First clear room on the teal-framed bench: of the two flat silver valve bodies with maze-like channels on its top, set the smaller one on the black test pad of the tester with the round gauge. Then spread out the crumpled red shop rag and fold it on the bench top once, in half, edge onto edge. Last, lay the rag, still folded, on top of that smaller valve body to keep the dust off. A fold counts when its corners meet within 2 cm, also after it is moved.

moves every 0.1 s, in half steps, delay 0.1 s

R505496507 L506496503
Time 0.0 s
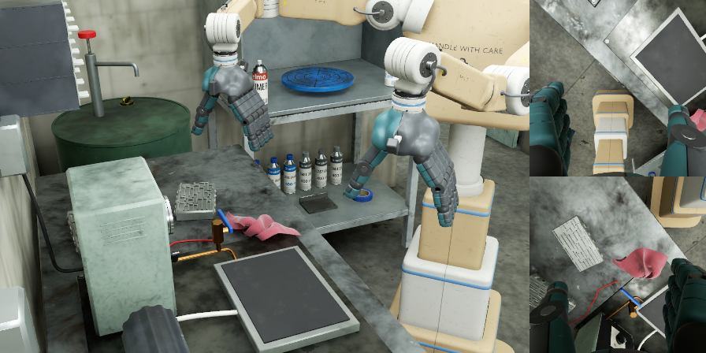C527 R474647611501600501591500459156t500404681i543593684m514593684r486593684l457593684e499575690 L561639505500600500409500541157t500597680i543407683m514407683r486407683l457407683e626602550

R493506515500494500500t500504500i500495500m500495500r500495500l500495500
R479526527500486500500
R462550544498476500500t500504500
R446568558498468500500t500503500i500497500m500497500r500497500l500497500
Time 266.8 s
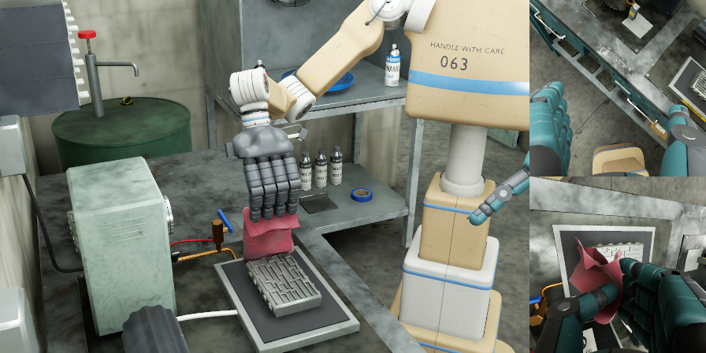C527 R500663534515591460532458415000t500486676i543511682m514511682r486511682l457511682e517633632 L618651486459582460414479546157t500597680i543407683m514407683r486407683l457407683e684653561

R517522470492500497500
R515522470492500497500
R515526472494500499500
R515526474494500499500
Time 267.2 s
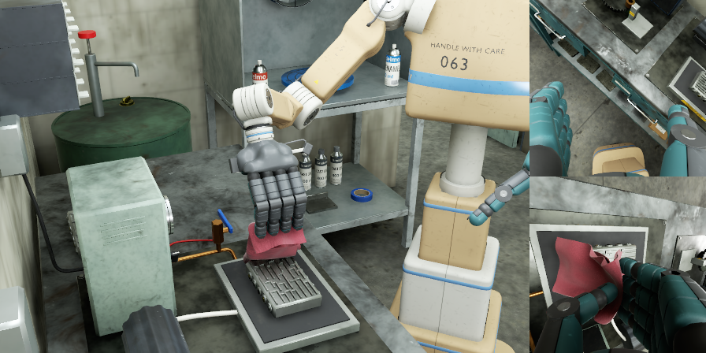C527 R502669528517588457531453417000t500486676i543511682m514511682r486511682l457511682e520635630 L618651486459582460414479546157t500597680i543407683m514407683r486407683l457407683e683653561

R514524476
R514524476496500499500
R512524476
R512524480
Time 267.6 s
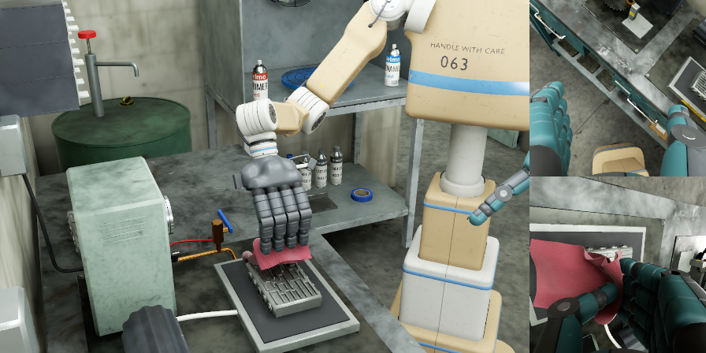C527 R505676521518587454531451419000t500486676i543511682m514511682r486511682l457511682e525638625 L619651486459582460414479546157t500597680i543407683m514407683r486407683l457407683e683653561

R511520482
R511518484
R511516486
R510514488498502500500
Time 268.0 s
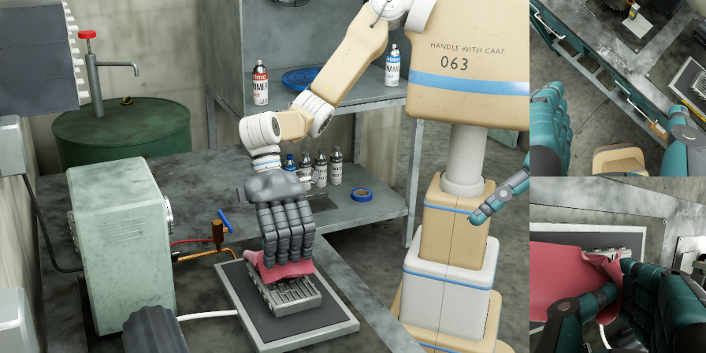C527 R506680517518587454531451419000t500486676i543511682m514511682r486511682l457511682e527639622 L619651486459582460414479546157t500597680i543407683m514407683r486407683l457407683e683653561

R508514487
R505508493
hold
hold
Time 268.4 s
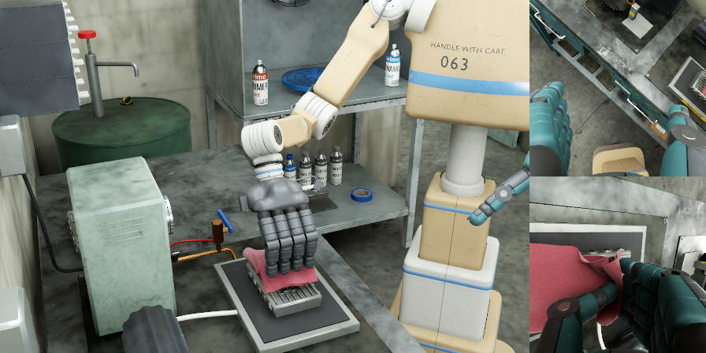C527 R507684515518587454530450419000t500486676i543511682m514511682r486511682l457511682e529639620 L619651486459582460414479546157t500597680i543407683m514407683r486407683l457407683e683653561

hold
R504500503507498505500
R504506501515498509500
R507504495521498510500
R505502495527500511500
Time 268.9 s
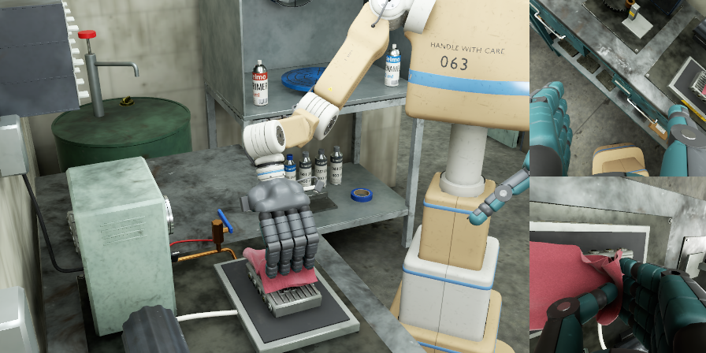C527 R507685515516589458532455417000t500486676i543511682m514511682r486511682l457511682e531639617 L619651486459582460413479546157t500597680i543407683m514407683r486407683l457407683e683653561

R505498495529500511500
R504498499528500513500
R506498499528500513500
R506498499529500511500
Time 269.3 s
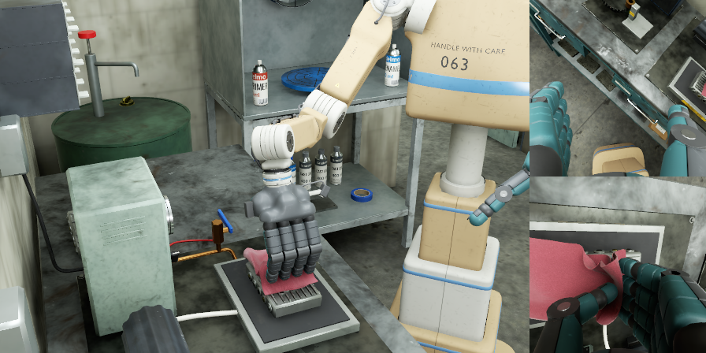C527 R508686514509597477535475410000t500486676i543511682m514511682r486511682l457511682e534632605 L619651486459582460414479546157t500597680i543407683m514407683r486407683l457407683e683653561

R506496499525500510500
R506496499521500510500
R504496503513500506500
hold
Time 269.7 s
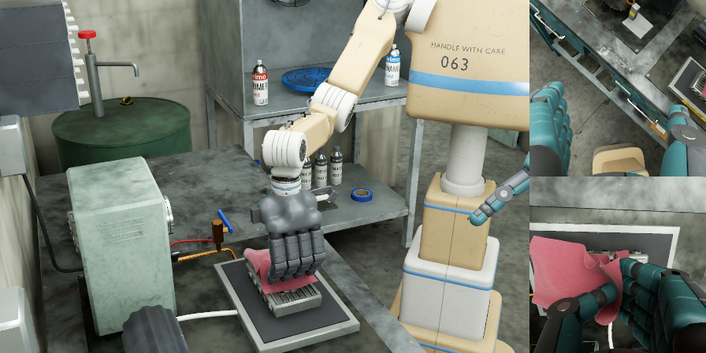C527 R508687513502600496536495407000t500486676i543511682m514511682r486511682l457511682e539623593 L619651486459582460413479546157t500597680i543407683m514407683r486407683l457407683e683653561

hold
hold
hold
R502502502
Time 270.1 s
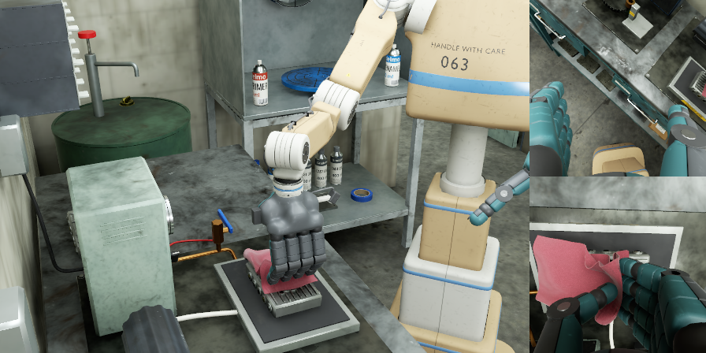C527 R508686513501600498537498407000t500486676i543511682m514511682r486511682l457511682e539622592 L619651486459582460414479546157t500597680i543407683m514407683r486407683l457407683e684653561

R504506503
R503506505
R503506505
R501508504
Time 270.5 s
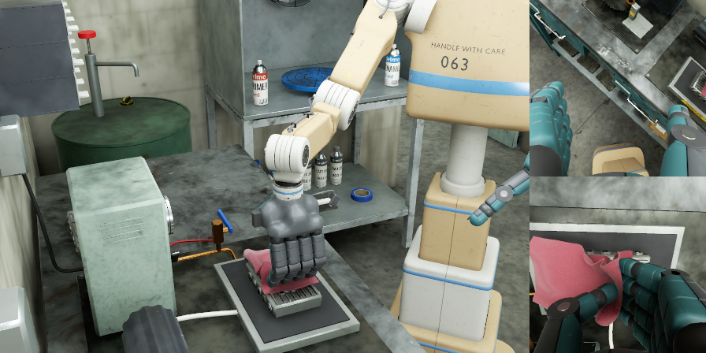C527 R508688513501600498536498407000t500486676i543511682m514511682r486511682l457511682e540622592 L619651486459582460414479546157t500597680i543407683m514407683r486407683l457407683e683653561

R503508505
R503506505
R503494505
hold
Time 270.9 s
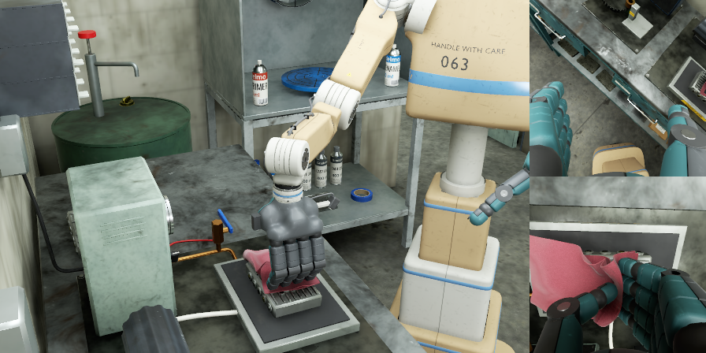C527 R508690513501600498536498407000t500486676i543511682m514511682r486511682l457511682e540622591 L619651486459582460414479546157t500597680i543407683m514407683r486407683l457407683e683653561

hold
R503498507
hold
hold
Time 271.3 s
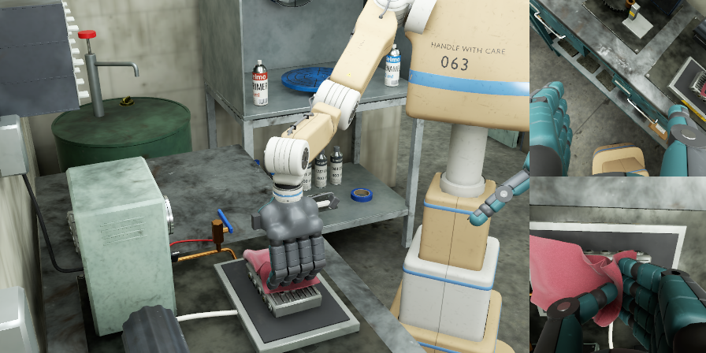C527 R508689513501600498536498407000t500486676i543511682m514511682r486511682l457511682e540622592 L619651486459582460414479546157t500597680i543407683m514407683r486407683l457407683e683653561

hold
Rt500518492
R504498501t500512496i500495498m500495498r500495498l500495498
R507500497t500499501i500503500m500503500r500503500l500504500
R507498495t500492504i500508501m500508501r500508501l500508501
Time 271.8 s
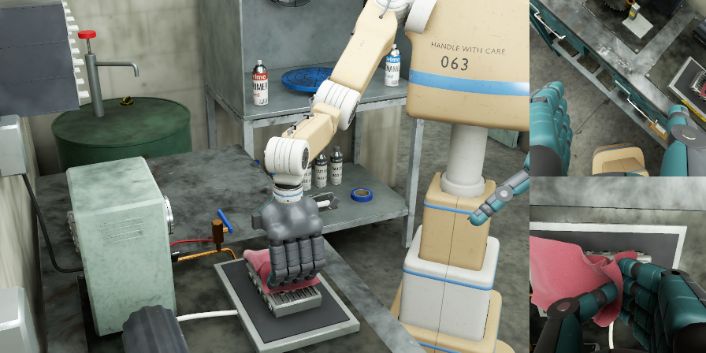C527 R508689513501600498536498407000t500486676i543511682m514511682r486511682l457511682e540622592 L619651486459582460414479546157t500597680i543407683m514407683r486407683l457407683e683653561

R507498497t500490504i500508501m500509501r500509501l500508501
R506498499t500486504i500509501m500511501r500510501l500508501
R506500499m500508501r500505501l500504501
R506500501t500486502i500509500m500510500r500506500l500506500
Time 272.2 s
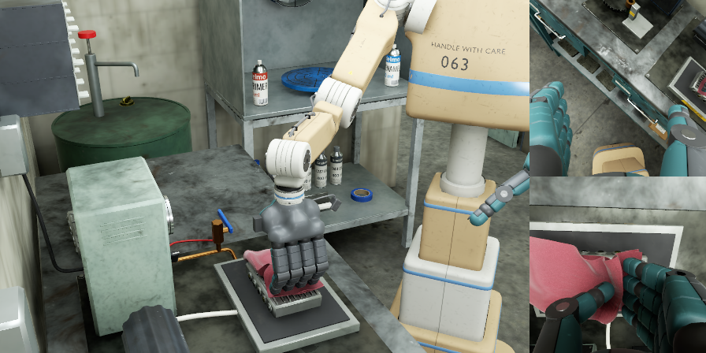C527 R509690511501600498537498407014t500479679i543520683m514520683r486520683l457520683e541620590 L619651486459582460414479546157t500597680i543407683m514407683r486407683l457407683e683653561

R506500501t500488502i500506500m500508500r500503500l500503500
R504502501t500485501i500506500m500507500r500505500l500505500
R504502501i500503500m500503500r500502500l500502500
R506502503t500486501i500504500m500504500r500504500l500504500
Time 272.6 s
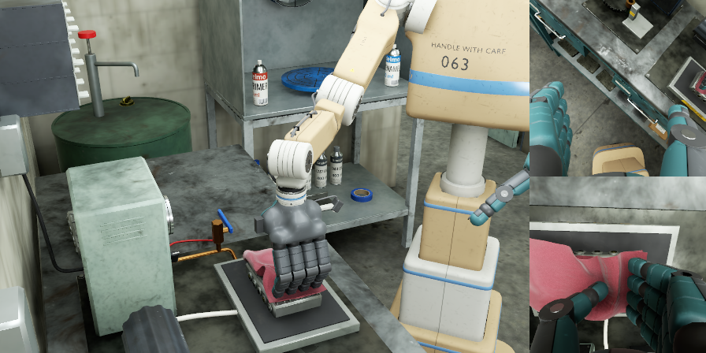C527 R509689509500600498536498407031t500470680i543527683m514527683r486527683l457527683e541617588 L619651486459582460414479546157t500597680i543407683m514407683r486407683l457407683e683653561

R506502501t500488500i500504500m500504500r500504500l500504500
R506500501t500488500i500505500m500505500r500505500l500505500
R506500503t500490500i500505500m500505500r500505500l500505500
R508500503t500491500i500505500m500505500r500505500l500505500
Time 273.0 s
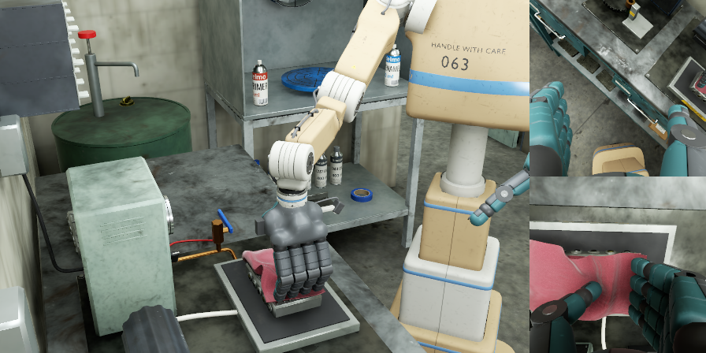C527 R510689508500600498536498407046t500459680i543531684m514531684r486531684l457531684e542615586 L619651486459582460414479546157t500597680i543407683m514407683r486407683l457407683e683653561

R508500503t500491500i500506500m500506500r500506500l500506500
R508500503t500493500
R506500503t500493500i500506500m500506500r500506500l500506500
R506500501t500495500
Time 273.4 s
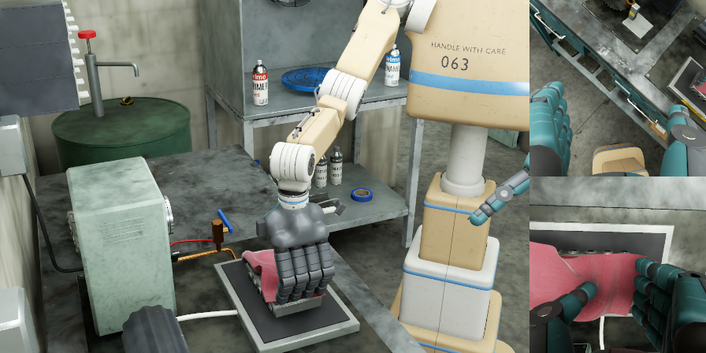C527 R510689507500600498536498407060t500452680i543538684m514538684r486538684l457538684e542613585 L619651486459582460414479546157t500597680i543407683m514407683r486407683l457407683e683653561

R508500503t500494500i500506500m500506500r500506500l500506500
R508498503t500497500i500504500m500504500r500504500l500504500
R506498503t500499500
Rt500503500i500497500m500497500r500497500l500497500
